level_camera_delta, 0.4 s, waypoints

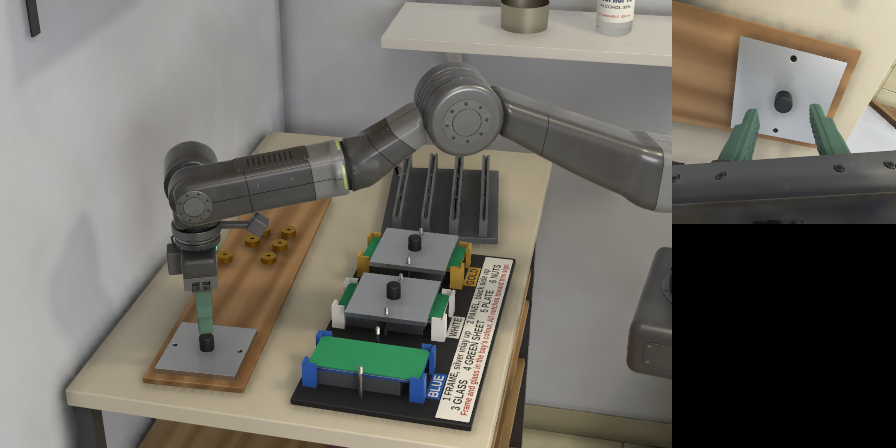R -209 870 1376, 1 100 0, 12 0 -99, 50. Base. Camera 948, -1 47 88, 100 2 0

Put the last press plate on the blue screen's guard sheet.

R498545501500500500500
